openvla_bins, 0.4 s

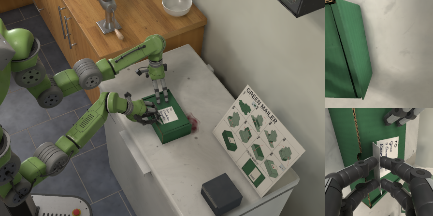R -33 31 1911, 68 21 70, 64 -64 -43, 0, tips 19 -9 146, 18 7 147, -18 8 147, -18 -8 147. L -25 -84 2053, 2 72 69, -28 -66 69, 126, tips 18 94 133, 18 -94 134, -18 -94 134, -18 94 134. Base. Camera 1623, 2 -62 -79

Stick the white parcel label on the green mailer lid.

128 128 128 128 128 128 0 128 133 125 128 120 123 128 119 123 128 136 124 128 130 130 128 128 128 255 128 128 128 128 128 128 128 128 128 128 128 128 128 128 128
